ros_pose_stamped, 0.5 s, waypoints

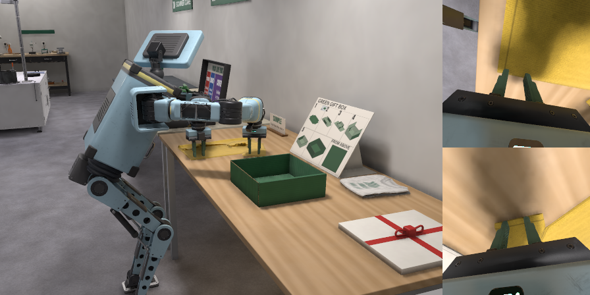R 551 -215 826, 0 1 -100, -89 46 0, 32. L 289 -163 826, 0 1 -100, 100 6 0, 32. Base. Camera -217 -2031 1404, 30 91 -27, 95 -32 -1
right_pose: {position: {x: 0.5508, y: -0.2154, z: 0.8261}, orientation: {x: -0.521, y: 0.853, z: 0.003, w: 0.004}}
right_gripper: {position: 0.0320}
left_pose: {position: {x: 0.2894, y: -0.1630, z: 0.8263}, orientation: {x: -0.685, y: -0.729, z: -0.001, w: 0.003}}
left_gripper: {position: 0.0321}
base: {forward: 0.0000, left: 0.0000, turn_left: 0.000}

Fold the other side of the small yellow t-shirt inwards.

right_pose: {position: {x: 0.5467, y: -0.2132, z: 0.8168}, orientation: {x: -0.517, y: 0.856, z: 0.001, w: 0.000}}
left_pose: {position: {x: 0.2809, y: -0.1683, z: 0.8158}, orientation: {x: -0.684, y: -0.728, z: 0.037, w: -0.033}}
base: {forward: 0.0000, left: -0.0002, turn_left: 0.000}
